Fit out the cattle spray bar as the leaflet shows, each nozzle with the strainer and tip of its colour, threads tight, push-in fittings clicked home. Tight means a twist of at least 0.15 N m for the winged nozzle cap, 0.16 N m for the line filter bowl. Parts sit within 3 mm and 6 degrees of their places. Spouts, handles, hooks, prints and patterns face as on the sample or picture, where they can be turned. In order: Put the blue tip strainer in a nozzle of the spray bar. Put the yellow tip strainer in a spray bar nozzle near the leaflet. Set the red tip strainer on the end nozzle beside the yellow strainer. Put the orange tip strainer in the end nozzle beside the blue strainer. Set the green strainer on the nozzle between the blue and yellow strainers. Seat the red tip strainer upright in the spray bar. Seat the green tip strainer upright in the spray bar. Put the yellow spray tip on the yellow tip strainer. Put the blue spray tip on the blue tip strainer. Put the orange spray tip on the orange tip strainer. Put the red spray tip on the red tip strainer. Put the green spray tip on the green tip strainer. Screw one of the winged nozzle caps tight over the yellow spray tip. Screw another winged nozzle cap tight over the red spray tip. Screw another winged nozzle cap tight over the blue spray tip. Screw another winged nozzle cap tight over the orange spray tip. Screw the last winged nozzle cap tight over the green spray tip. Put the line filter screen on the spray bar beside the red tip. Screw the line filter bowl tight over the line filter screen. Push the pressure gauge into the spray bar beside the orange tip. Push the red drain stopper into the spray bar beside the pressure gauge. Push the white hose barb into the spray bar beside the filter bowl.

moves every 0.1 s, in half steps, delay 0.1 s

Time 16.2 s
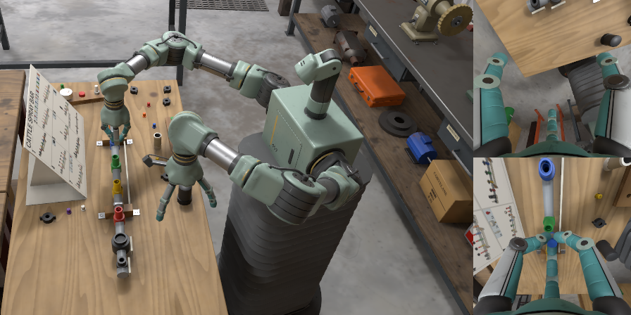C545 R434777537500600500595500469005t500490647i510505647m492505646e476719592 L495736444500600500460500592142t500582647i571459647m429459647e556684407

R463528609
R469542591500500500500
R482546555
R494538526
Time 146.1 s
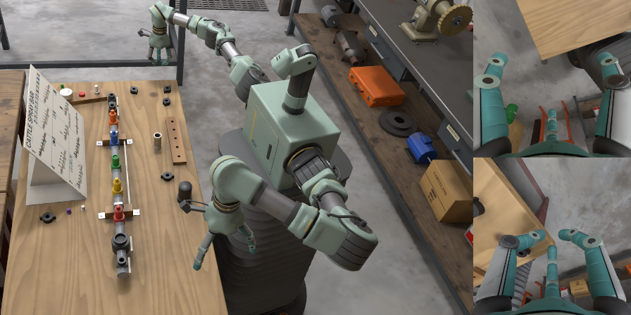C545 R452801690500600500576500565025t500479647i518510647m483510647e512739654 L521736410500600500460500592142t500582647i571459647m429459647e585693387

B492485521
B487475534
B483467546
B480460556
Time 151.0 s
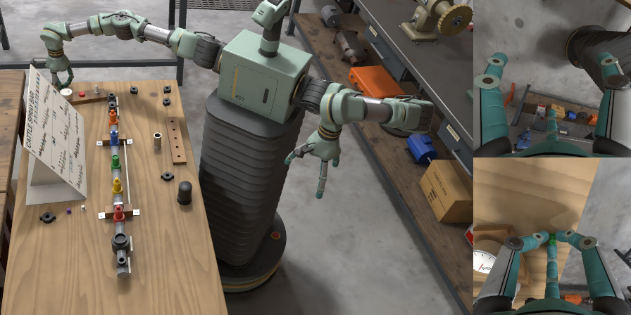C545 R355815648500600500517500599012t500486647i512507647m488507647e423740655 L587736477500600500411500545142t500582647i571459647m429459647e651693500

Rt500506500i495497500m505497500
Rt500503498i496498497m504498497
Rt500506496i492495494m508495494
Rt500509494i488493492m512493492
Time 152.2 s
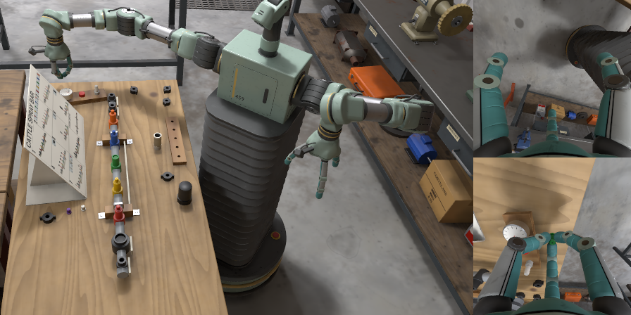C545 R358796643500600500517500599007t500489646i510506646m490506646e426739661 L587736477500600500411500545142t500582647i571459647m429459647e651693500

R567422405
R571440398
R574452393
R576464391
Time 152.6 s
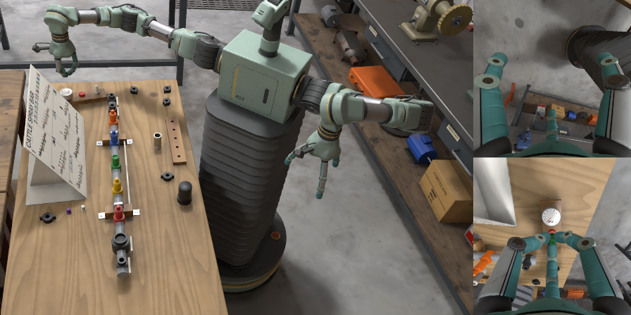C545 R369783626499600500517500599007t500489646i510506646m490506646e428737664 L587736477500600500411500545142t500582647i571459647m429459647e651693500

R577470386500498498500
R579478386
R579482386
R579488386
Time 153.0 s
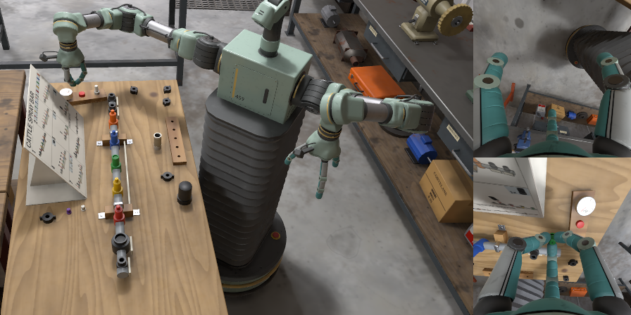C545 R383778606500600501516500599007t500489646i510506646m490506646e426736661 L587736477500600500411500545142t500582647i571459647m429459647e651693500

R579492386
R579494386
R579496386
R579498388
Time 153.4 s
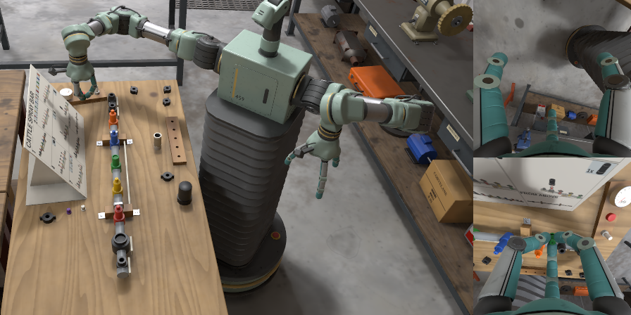C545 R396777586500600501516499599007t500489646i510506646m490506646e421733652 L587736477500600500411500545142t500582647i571459647m429459647e651693500

R579498386498498500500e473472414
R579496386e475468405
R579496386
R579500388
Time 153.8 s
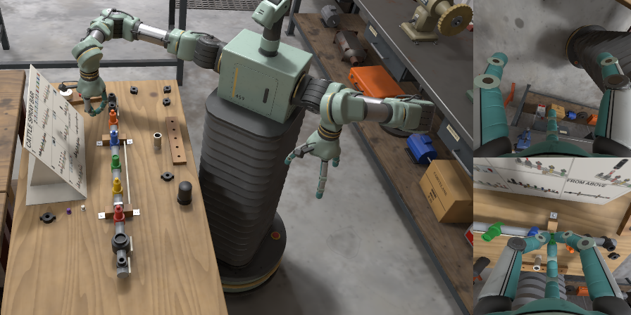C545 R410777565500600500515500599007t500489646i510506646m490506646e416728637 L587736477500600500411500545142t500582647i571459647m429459647e652693500

R579502388
R579506386
R575512389
R569526398
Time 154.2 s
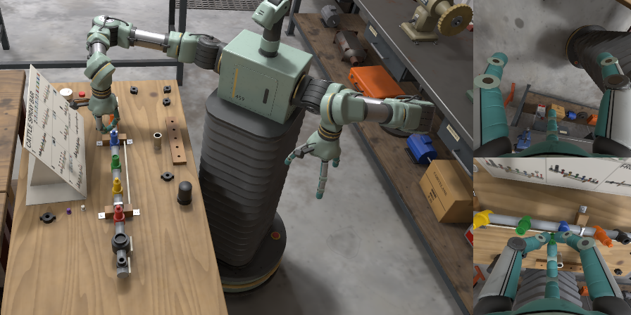C545 R424778545499600500515500599007t500489646i510506646m490506646e413725617 L587736477500600500411500545142t500582647i571459647m429459647e652693500

R559538415
R539542446
R519536475
R505522495
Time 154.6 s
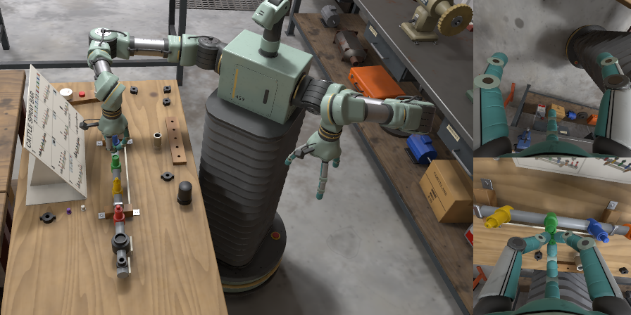C545 R433785531500600500515500599007t500489646i510506646m490506646e414727600 L587736477500600500411500545142t500582647i571459647m429459647e652693500

hold
hold
hold
hold
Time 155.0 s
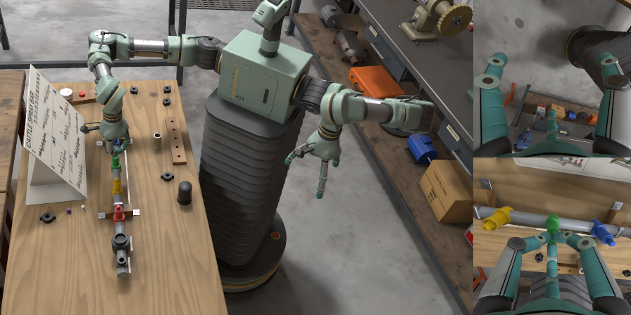C545 R433787531500600500515500599007t500489646i510506646m490506646e414729599 L587736477500600500411500545142t500582647i571459647m429459647e652693500

hold
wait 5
R501498504
hold
hold
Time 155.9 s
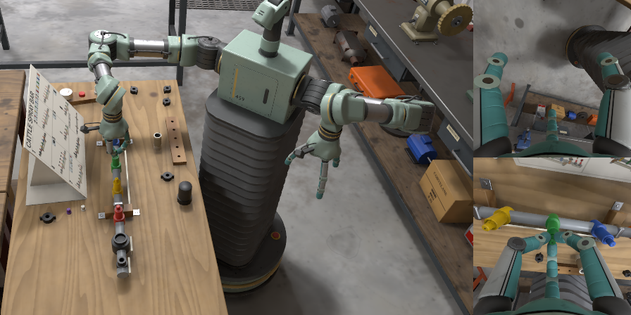C545 R433787531500600500515500599007t500489646i510506646m490506646e414729599 L587736477500600500411500545142t500582647i571459647m429459647e652693500

hold
R499500504
R499502504
R498508502
R498512502i490493493
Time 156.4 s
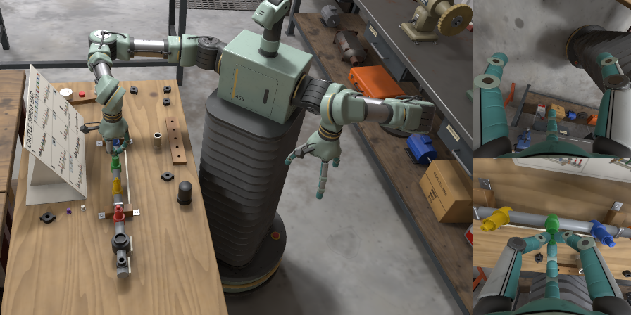C545 R433787531500600500515500599007t500489646i510506646m490506646e414729599 L587736477500600500411500545142t500582647i571459647m429459647e652693500

R500516502
R500514502
hold
R500504502
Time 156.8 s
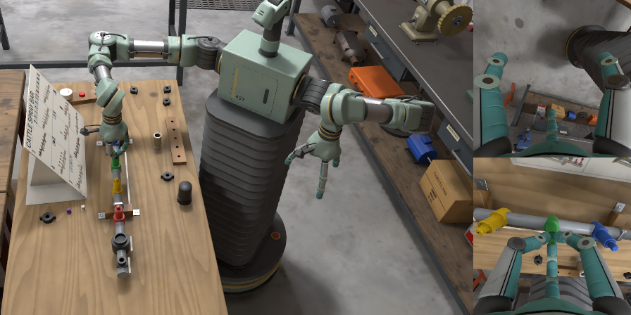C545 R433790531500600500515500599007t500489646i510505646m490506646e414730599 L587736477500600500411500545142t500582647i571459647m429459647e652693500

hold
hold
hold
R501496504i491495495m509495495
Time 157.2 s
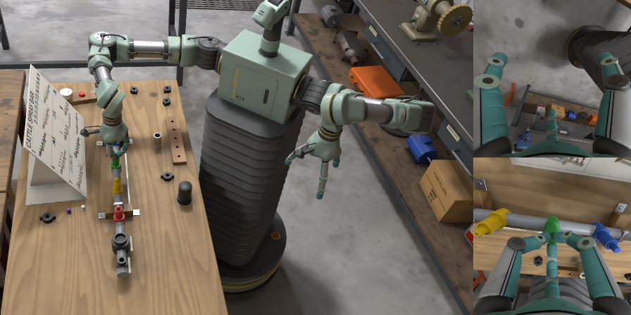C545 R433791531500600500515500599007t500489646i510505646m490505646e414731599 L587736477500600500411500545142t500582647i571459647m429459647e652693500

Rt500503498i496498498m504498498
Rt500499500i501500500m499500500
R500496502t500498500i501501500m499501500
Rt500497500i502501500m498501500
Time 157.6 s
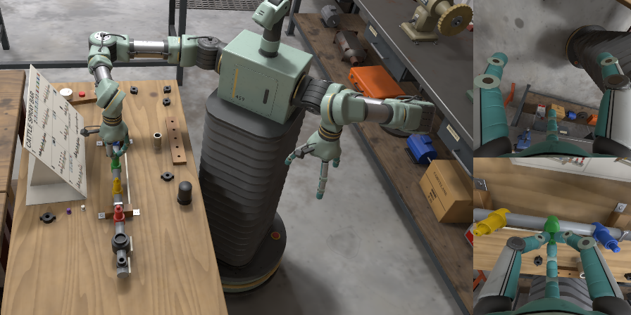C545 R433791531500600500515500599009t500488646i511506646m489506646e414731599 L587736477500600500411500545142t500582647i571459647m429459647e652693500

Rt500497500i502501500m498502500
hold
Rm498501500
Rt500499500i501501500
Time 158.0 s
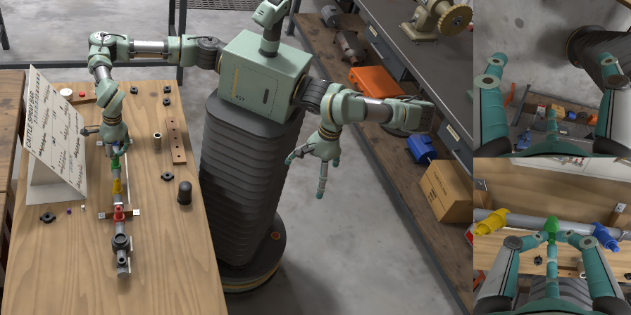C545 R433791531500600500515500599015t500484647i513507646m487508646e414731599 L587736477500600500411500545142t500582647i571459647m429459647e652693500

R500494502t500496500i504503500m496502500
R500480502500498500500t500488500i511507500m489507500
R509464502t500487500i512507500m488507500
R542458505500494500500t500490500
R582464508500488500500
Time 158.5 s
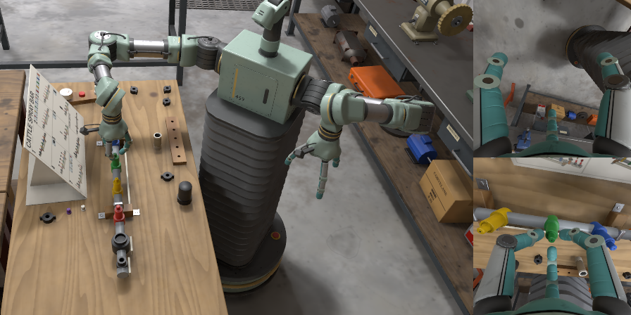C545 R433788531500600500514500599034t500474647i521512646m478512646e414729599 L587736477500600500411500545142t500582647i571459647m429459647e652693500

R615480509500484500500
R631494510500484500500e512498444
R636512511500484498500e518504433
R633528509500482498500e522514423
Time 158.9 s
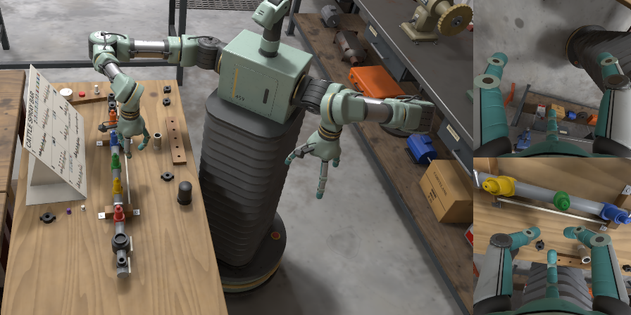C545 R450784532499600500506500600044t500470647i526515646m474515646e416727594 L587736477500600500411500545142t500582647i571459647m429459647e652693500

R619554510502482498500e522538423
R603576510500484500500e525554427
R574594508500486498500
R549600507500486498500
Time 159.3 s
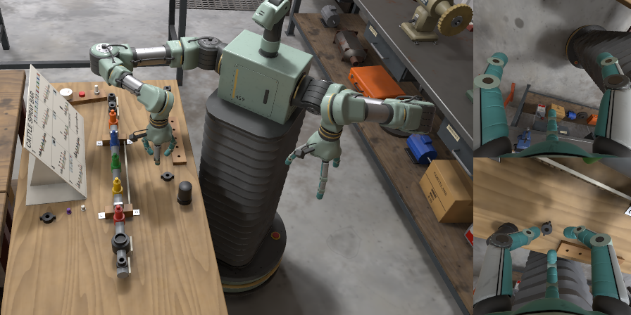C545 R471792533500600500496500600044t500470647i526515646m474515646e419732580 L587736477500600500411500545142t500582647i571459647m429459647e652693500

R524580505500490498500
R509554504500492500500
R500528502
hold
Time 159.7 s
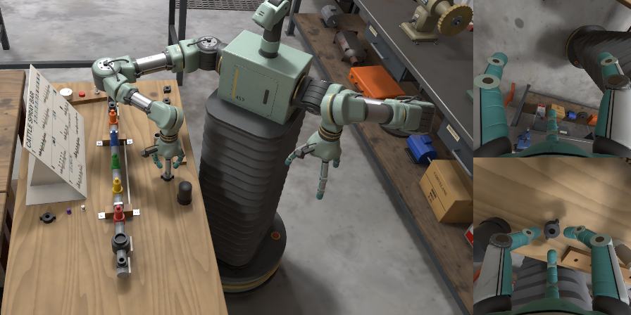C545 R478807534500600500489500599044t500470647i526515646m474515646e422742576 L587736477500600500411500545142t500582647i571459647m429459647e652693500

hold
hold
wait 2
R500510502
R500522502t500503500i498499500m502499500
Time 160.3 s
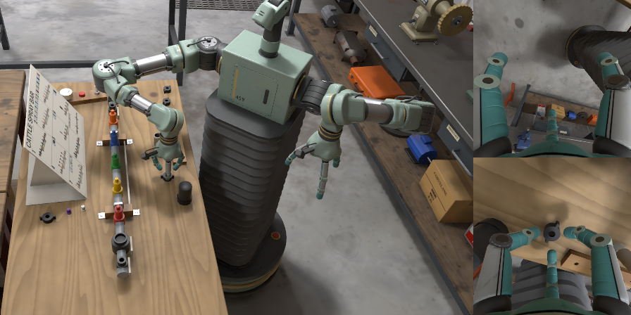C545 R478809534500600500488500599044t500470647i526515646m474515646e422743576 L587736477500600500411500545142t500582647i571459647m429459647e652693500

R500532502t500504499i497498499m504498499
R500532502t500502500i498499500m502499500
R500522502t500503499i496498499m504498499
Rt500500501i500500501m500500501
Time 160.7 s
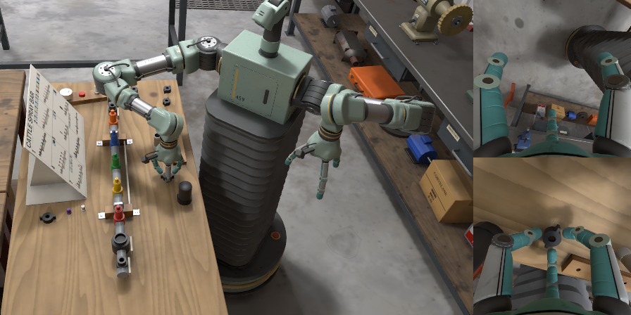C545 R478814534500600500488500599039t500473646i524514646m476514646e422746576 L587736477500600500411500545142t500582647i571459647m429459647e652693500

hold
Rt500503501i498499501m502499501
Rt500505500i496498500m504498500
Rt500506500m505497500
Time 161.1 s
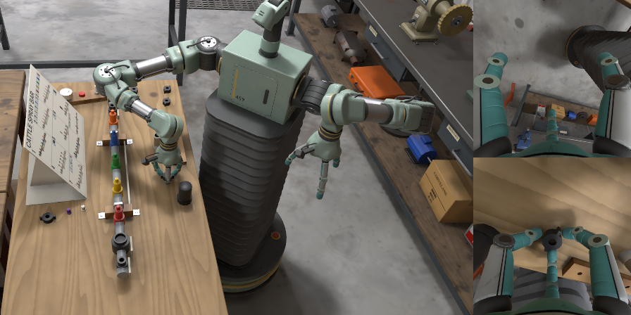C545 R478815534500600500488500599038t500473647i523513647m476513647e422747576 L587736477500600500411500545142t500582647i571459647m429459647e652693500

Rt500506500i496497500m505497500
Rt500502500i499499500m501499500
Rt500505497i494496497m506496497
Rt500509495i488493494m512493494
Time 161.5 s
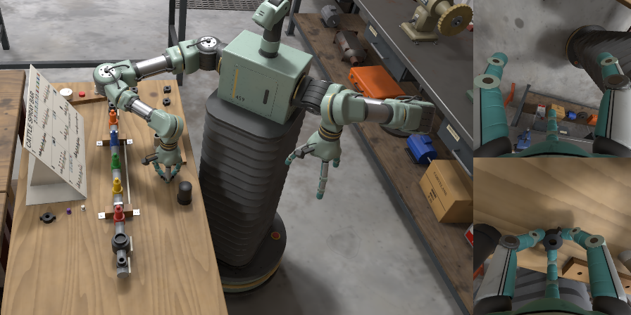C545 R478815534500600500488500599030t500478648i521512647m480512647e422747576 L587736477500600500411500545142t500582647i571459647m429459647e652693500

Rt500512494i486492492m515492492
R500496502t500511495i487492493
R500480502t500510496
R498458502500498500500i487493494m513493494
